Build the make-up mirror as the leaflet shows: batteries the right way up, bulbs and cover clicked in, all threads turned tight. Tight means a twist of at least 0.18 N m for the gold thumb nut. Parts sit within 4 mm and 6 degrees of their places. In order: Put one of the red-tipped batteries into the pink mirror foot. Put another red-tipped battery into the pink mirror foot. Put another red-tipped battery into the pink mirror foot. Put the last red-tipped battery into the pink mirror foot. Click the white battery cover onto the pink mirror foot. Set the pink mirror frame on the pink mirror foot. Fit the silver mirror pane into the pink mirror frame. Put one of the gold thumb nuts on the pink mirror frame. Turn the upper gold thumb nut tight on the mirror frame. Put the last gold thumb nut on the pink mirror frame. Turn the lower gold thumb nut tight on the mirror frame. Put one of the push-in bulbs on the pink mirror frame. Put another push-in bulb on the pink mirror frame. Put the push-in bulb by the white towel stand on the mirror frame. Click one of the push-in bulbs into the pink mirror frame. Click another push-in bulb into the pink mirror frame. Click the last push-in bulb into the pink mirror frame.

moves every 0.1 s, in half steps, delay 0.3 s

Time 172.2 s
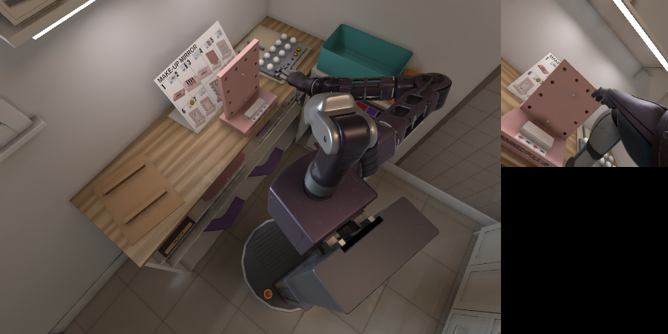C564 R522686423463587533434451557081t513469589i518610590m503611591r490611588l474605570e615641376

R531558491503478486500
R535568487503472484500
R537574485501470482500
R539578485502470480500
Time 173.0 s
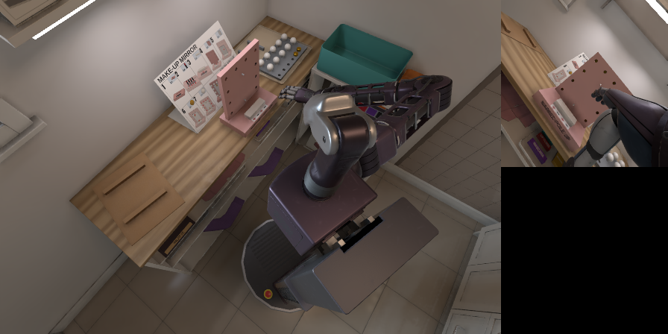C564 R535710418472593525411465530081t513469589i518610590m503611591r490611588l474605570e616641375

R538576483502470480500
R539576485504470480500
R539578485504470480500
R537576485502470480500e485534509
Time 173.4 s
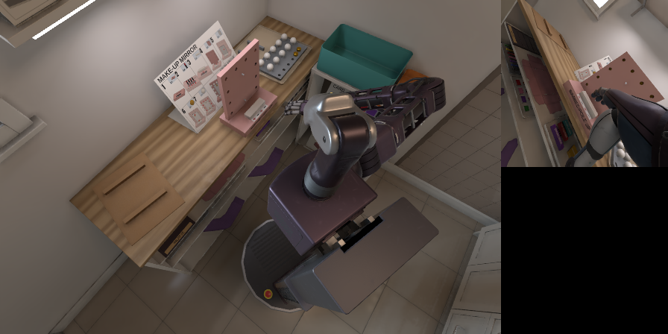C564 R543726415480596522403477509081t513469589i518610590m503611591r490611588l474605570e614645377

R535572485502470480500e485536507
R535570485503472482500
R527556488503478486500
R519538492501486490500
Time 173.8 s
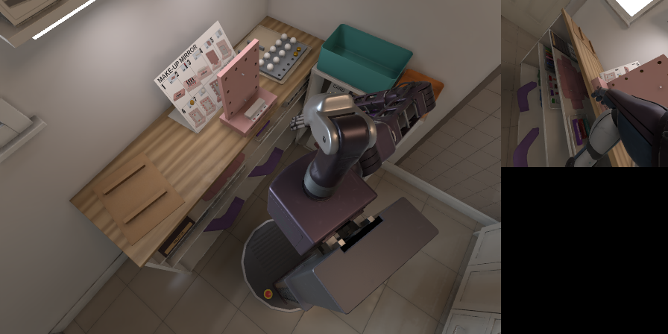C564 R552743412489597520401491486081t513469589i518610590m503611591r490611588l474605570e611652379

R509520493500492494500
R502506496
hold
hold
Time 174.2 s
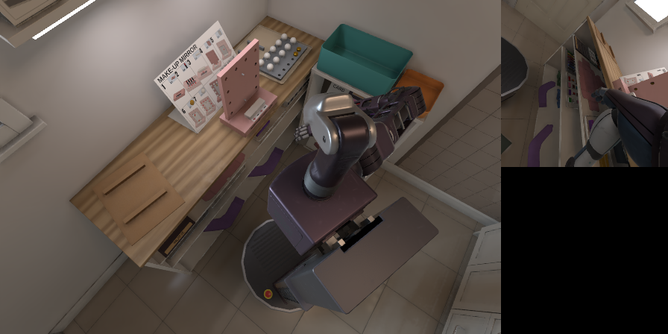C564 R557752410493598520403499474081t513469589i518610590m503611591r490611588l474605570e609657380

R498500500
R498506500
R498512500e500514500
R498520500e502522500
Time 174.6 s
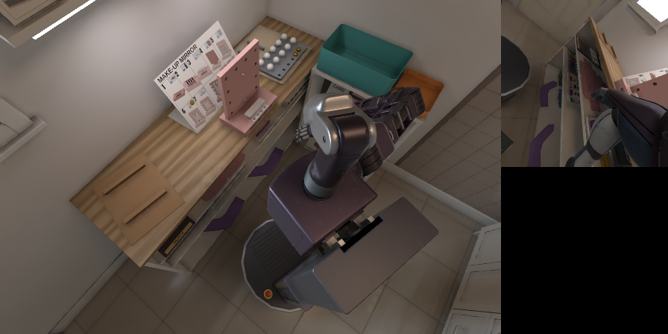C564 R557752410493598520403499474081t513469589i518610590m503611591r490611587l474605570e609657380

R498528500e502530500
R500534500e500536500
R500540498e500542500
R498548498e498548500
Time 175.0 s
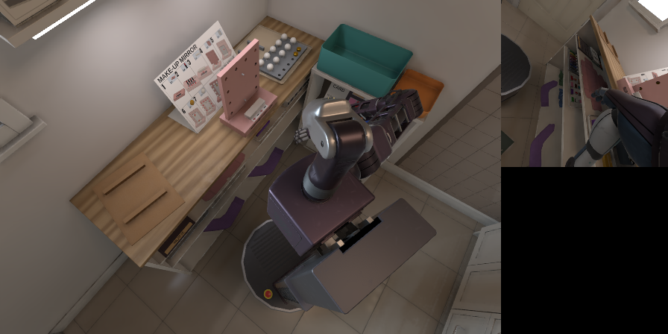C564 R557757410493598520403499474081t513469589i518610590m503611591r490611588l474605570e609662380

R498554498e496554500
R498548500e498548500
R498544500e500546500
R498544498e500546500
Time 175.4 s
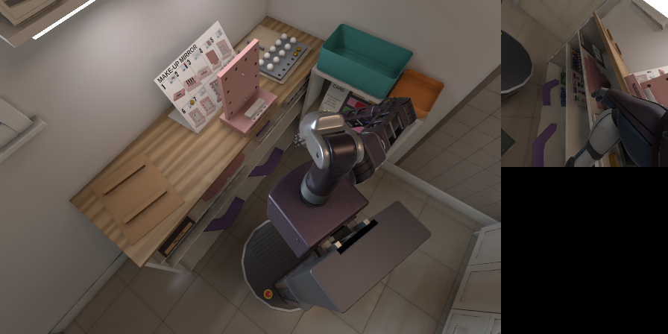C564 R557767410493598520403499474081t513469589i518610590m503611591r490611587l474605570e608672380

R498544498e500546500
R498542500e500544500
R498544500e500546500
R500544500e500546500
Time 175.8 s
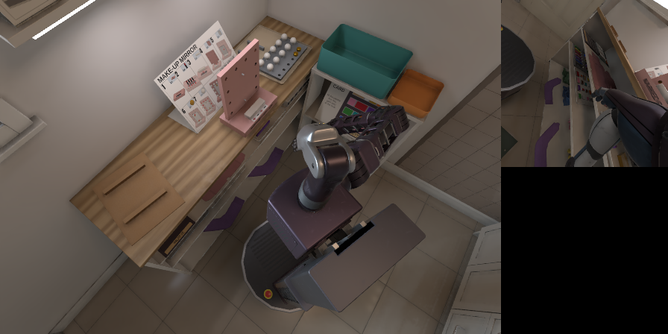C564 R557777410493598520403499474081t513469589i518610590m503611591r490611587l474605570e608681380

R500544498e500546500
R498540500e500542500
R498542500e500544500
R498546500e500548500
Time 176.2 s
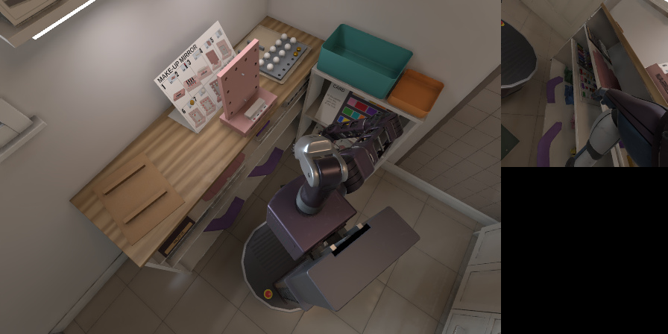C564 R557786410493598520403499474081t513469589i518610590m503611591r490611588l474605570e608691380

R498548498e500548500
R498542498e500546500
R498542500e500544500
R500544500e500546500
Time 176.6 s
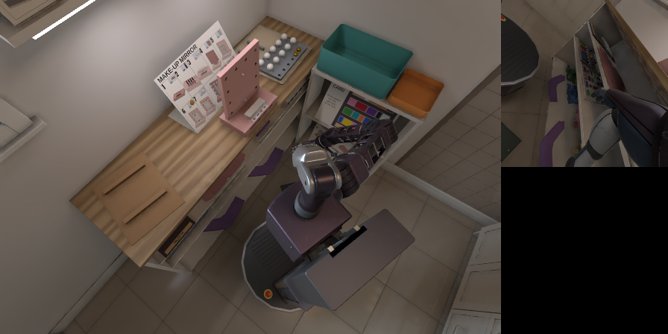C564 R557796410493598520403499474081t513469589i518610590m503611591r490611587l474605570e608701380

R500546500e500546500
R500544498e500546500
R498542498e500544500
R498542500e500544500
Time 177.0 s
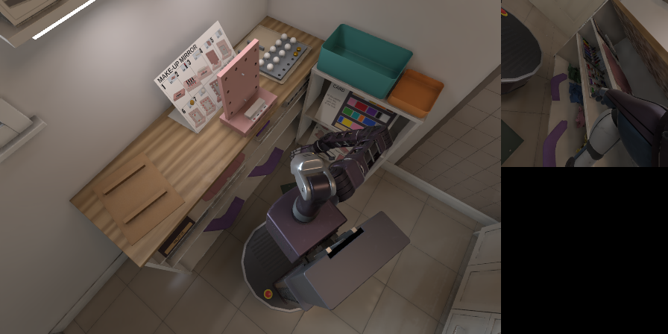C564 R557806410493598520403499474081t513469589i518610590m503611591r490611587l474605570e608711380

R498544500e500546500
R500544500e500546500
R500542500e500546500
R498544500e500546500
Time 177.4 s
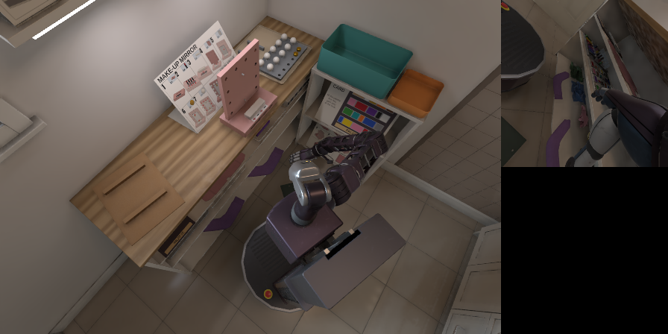C564 R557815410493598520403499474081t513469589i518610590m503611591r490611587l474605570e608720380

R498544498e500546500
R498544498e500546500
R500542500e500546500
R498538500e502542500
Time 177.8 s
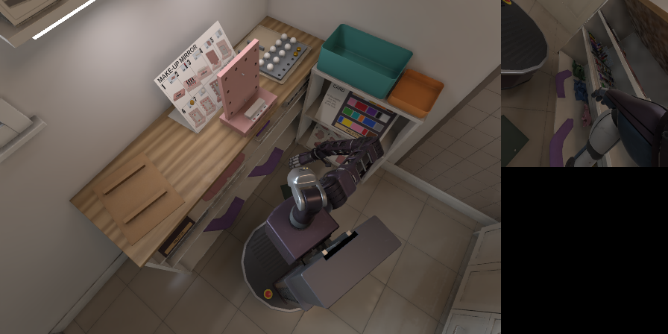C564 R557825410493598520403499474081t513469589i518610590m503611591r490611587l474605570e608730380

R500532500e504536498
R498524498e502528498
R498516498e500518500
R498508500e500510500
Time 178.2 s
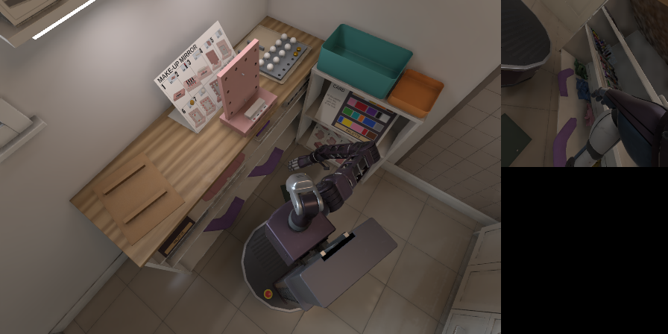C564 R557833410493598520403499474081t513469589i518610590m503611591r490611587l474605570e609738380

hold
hold
hold
R500502498
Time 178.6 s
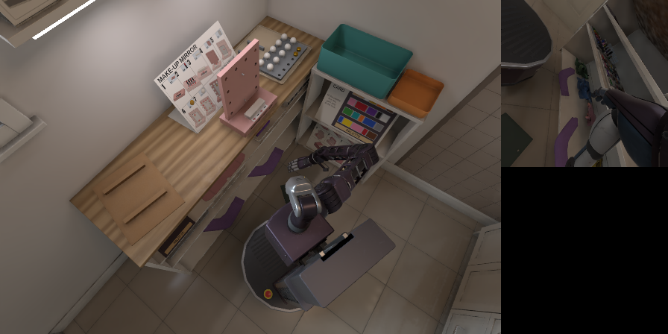C564 R557836410493598520403499474081t513469589i518610590m503611591r490611588l474605570e609741380

R500508498e498508500
R498516500e498516500
R498524500e500526500
R500530500e502532500
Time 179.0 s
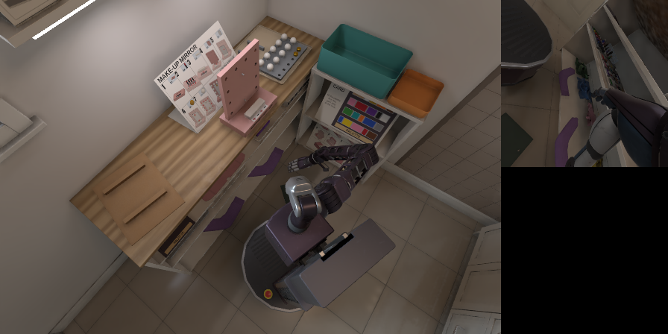C564 R557836410493598520403499474081t513469589i518610590m503611591r490611587l474605570e609741380

R500536500e500538500
R498542500e498544500
R498550498e496548502
R500550498e496550502
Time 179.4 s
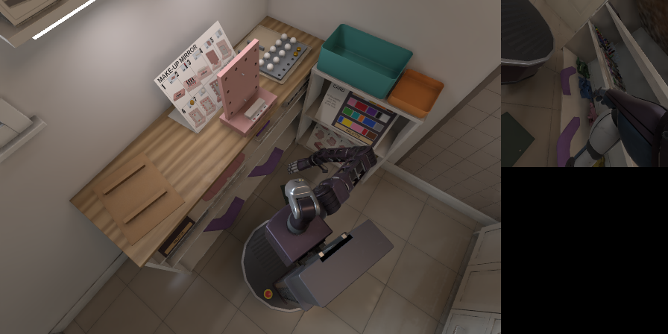C564 R557843410493598520403499474081t513469589i518610590m503611591r490611587l474605570e609748380

R500544500e498546500
R500538500e500540500
R498540500e500542500
R498540500e500542500
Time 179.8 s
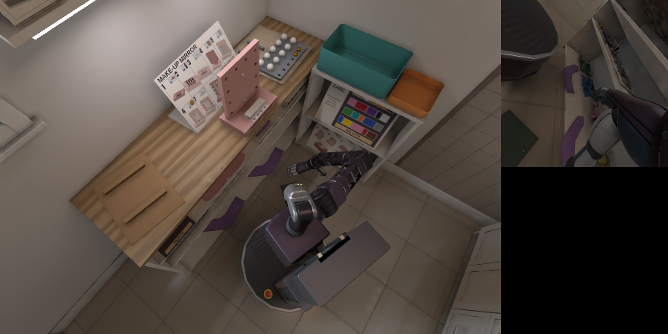C564 R557853410493598520403499474081t513469589i518610590m503611591r490611587l474605570e608758380

R500542500e500542500
R500544500e500544500
R498544500e500546500
R498544500e500546500
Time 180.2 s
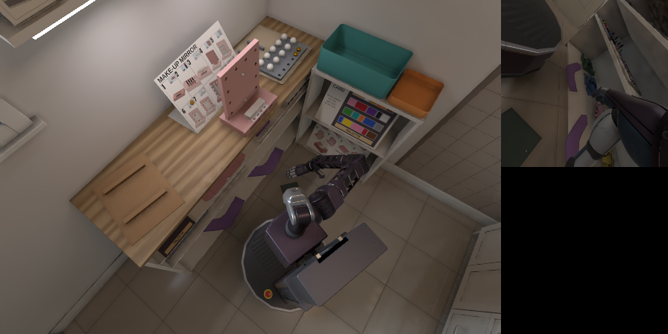C564 R557862410493598520403499474081t513469589i518610590m503611591r490611587l474605570e608767380

R500544500e500546500
R500542500e500544498
R500536498e500538498
R498532498e500534500
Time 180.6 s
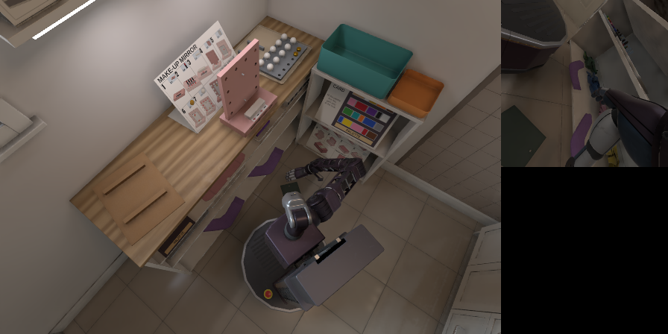C564 R557872410493598520403499474081t513469589i518610590m503611591r490611588l474605570e608776380

R498534500e500536500
R500538500e500538500
R500540498e500540500
R500538500e500540500
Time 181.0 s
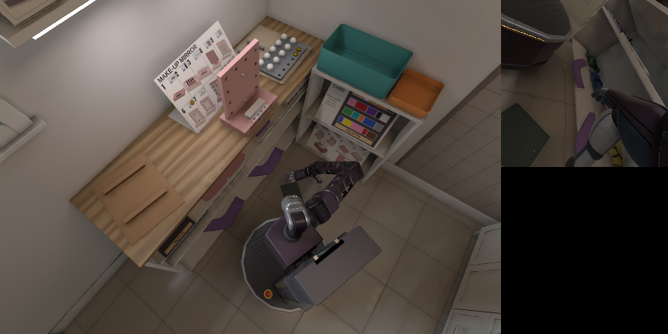C564 R557879410493598520403499474081t513469589i518610590m503611591r490611587l474605570e608784380

R500536500e500540500
R500538500e500540500
R500540500e500542500
R498542500e500544500
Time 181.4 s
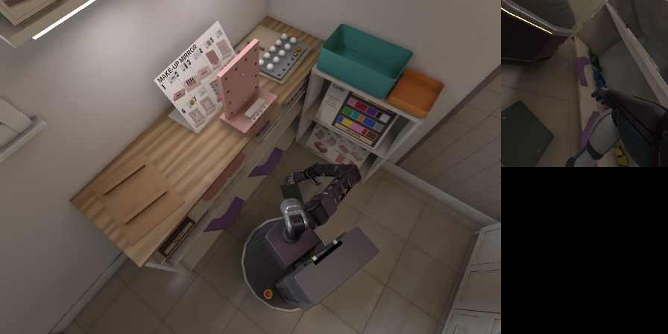C564 R557888410493598520403499474081t513469589i518610590m503611591r490611588l474605570e608793380

R498544500e500546500
R500542500e500544500
R500544500e500544500
R500544500e500544500
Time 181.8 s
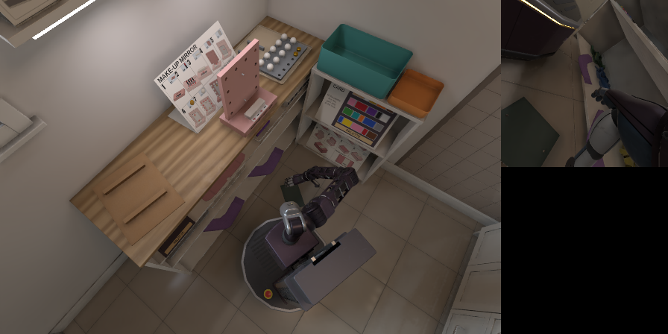C564 R557897410493598520403499474081t513469589i518610590m503611591r490611588l474605570e608802380

R498544500e500546500
R500544500e500546500
R500544498e500546500
R500540500e500544500
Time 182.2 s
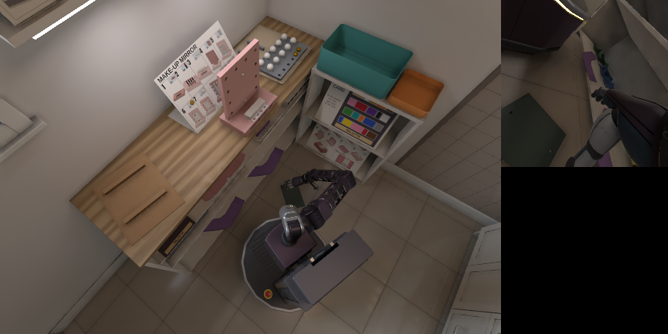C564 R557907410493598520403499474081t513469589i518610590m503611591r490611588l474605570e608811380

R498536500e502538500
R498530500e504534498
R500522500e502526498
R500516500e500518500
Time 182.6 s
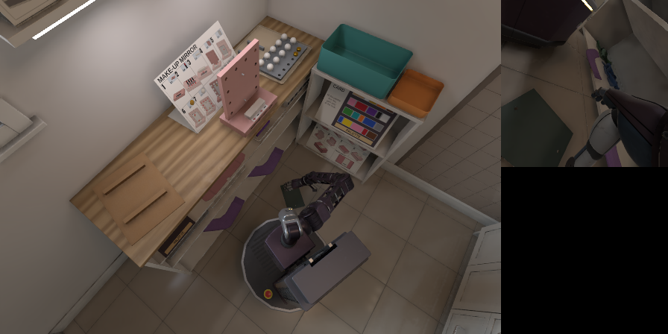C564 R557916410493598520403499474081t513469589i518610590m503611591r490611588l474605570e608820380

R500508500e500510500
hold
hold
hold
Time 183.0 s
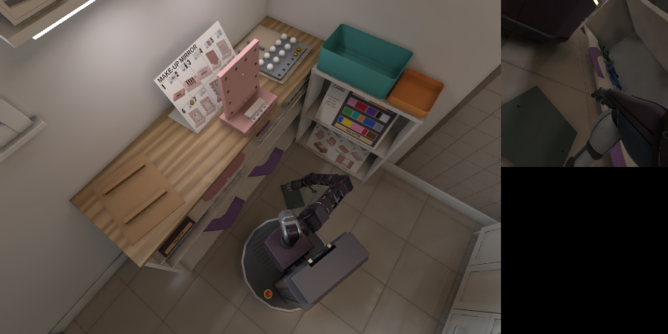C564 R557919410493598520403499474081t513469589i518610590m503611591r490611588l474605570e609824380

R500518500
R500538500
R500554500500500502500
R502560500500500504500
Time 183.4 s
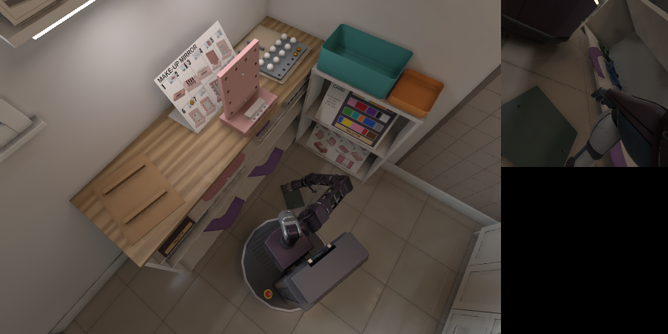C564 R557920410493598520403499474081t513469589i518610590m503611591r490611587l474605570e608825380

R502564500
R502564500500500502500
R502562500500500504500
R502560500
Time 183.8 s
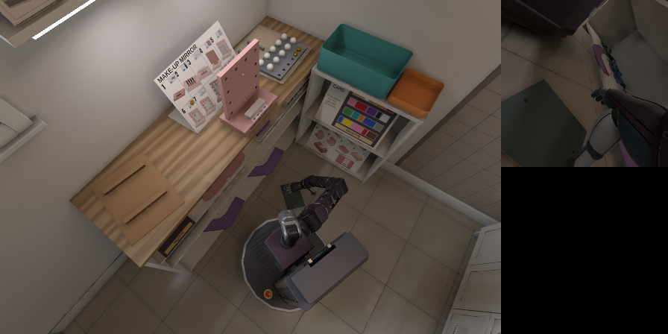C564 R557933410491598519403497474081t513469589i518610590m503611591r490611588l474605570e604836379

R502548500500500502500
R502536500
R502518500
hold
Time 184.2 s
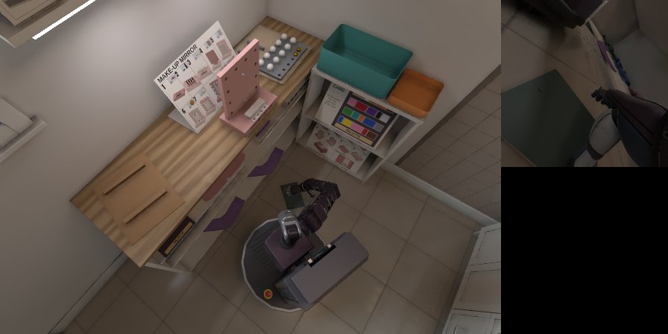C564 R558946410489598518404494474081t513469589i518610590m503611591r490611588l474605570e596848377

hold
hold
hold
R500500502
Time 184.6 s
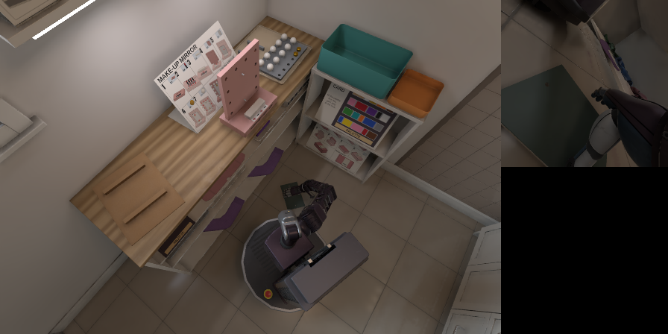C564 R558948410489598519404494474081t513469589i518610590m503611591r490611588l474605570e594851376

hold
R500500502
hold
hold
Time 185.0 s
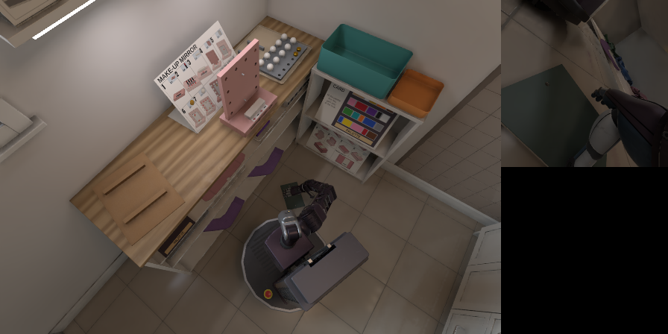C564 R558948411489598519404494474081t513469589i518610590m503611591r490611588l474605570e594851376

hold
R498504496496502500500
R498510494492502497500
R498514494490502497500
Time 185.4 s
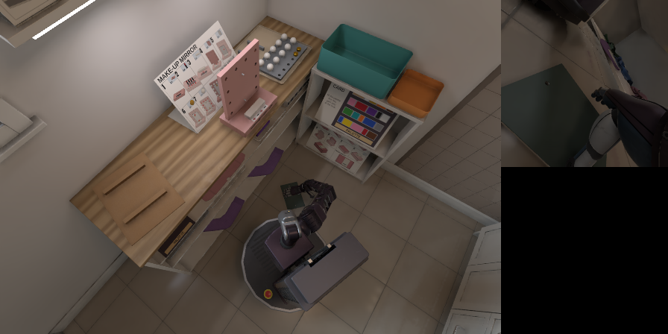C564 R558948411489598519404494474081t513469589i518610590m503611591r490611587l474605570e594851376

R500512494492502497500
R498508496
R494502498498502500500
R492500497
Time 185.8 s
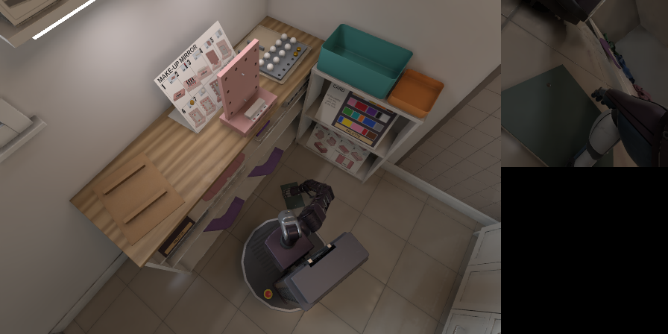C564 R558950409490599513403494476081t513469589i518610590m503611591r490611588l474605570e590853377

R492502497500500498500
hold
R498504500500500496500
R500504500500500496500t500501500
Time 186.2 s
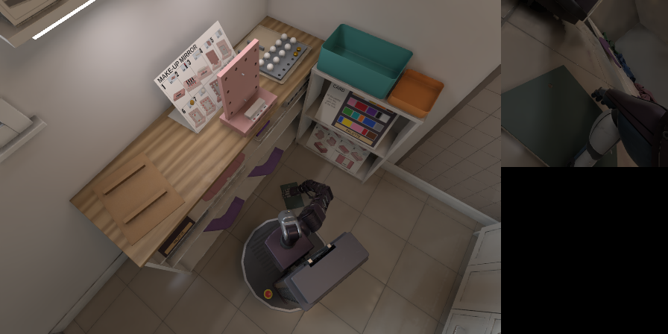C564 R556951409492599512403495477081t513468589i518610590m503611591r490611587l474605570e590853377

R500506500502500496500
R500506498502500496500
R500508498500500494500i500499501
hold
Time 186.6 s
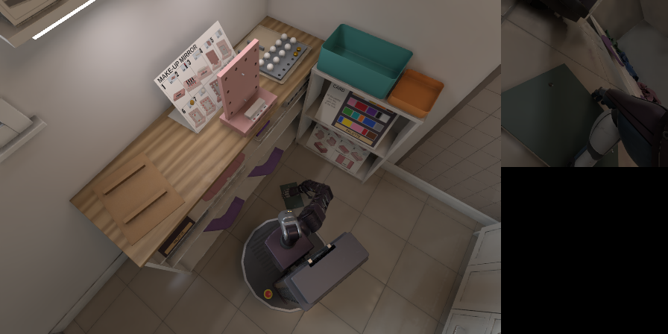C564 R556952409494599513403497477081t513469588i518611589m503611591r490611588l474605570e590853377

Rt500501501m500498501
Ri500496503
Rm500497502
Rm500496502
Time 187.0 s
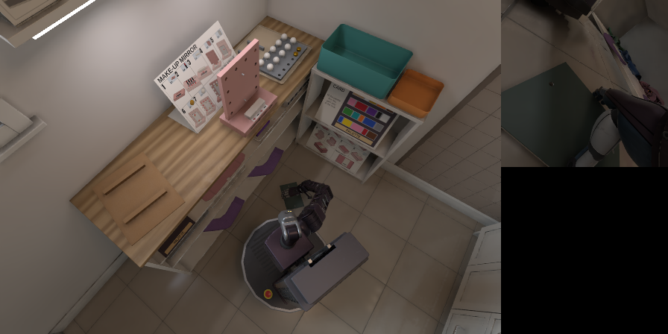C564 R556952409496599513403499477081t513469588i518613588m503613590r490611588l474605570e590853378

R500506498i500495504
R500506498500500498500
R498508498t500501502i501494505m501496503
R498508498500500498500
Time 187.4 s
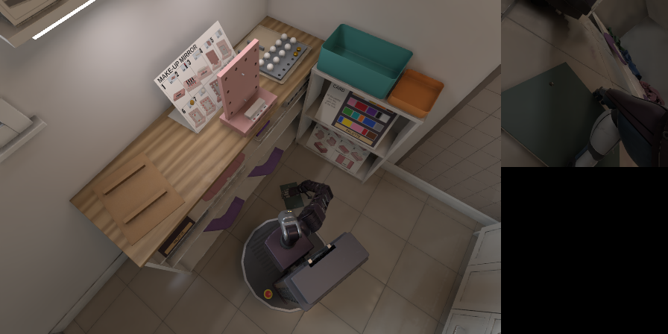C564 R556952409496599513403500477081t513468588i517612588m503612590r490611587l474605570e589853378

Ri501493505m501495503
R500510498
Rm500495503
Ri500493505
